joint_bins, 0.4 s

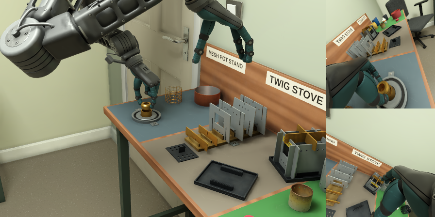R joints -40 32 56 141 62 -82 -2, 301 -465 325, 0 0 -100, 100 0 0, 96, tips 15 -12 123, 21 106 124, 4 106 125, -13 107 122. L joints -2 20 -74 113 -17 -63 35, 190 -94 55, 0 0 -100, -71 70 0, 20, tips 15 -21 124, 16 -69 125, 6 -44 63, -10 -42 56. Torso joints 711. Base. Camera -13 -1239 571, 20 89 -42, 98 -22 0

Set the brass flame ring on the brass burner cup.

128 128 128 128 128 128 128 255 128 128 128 128 128 128 128 128 128 128 128 128 128 128 128 127 127 129 129 13 128 128 128 128 128 128 128 128 128 128 128 128 128 128 128 128
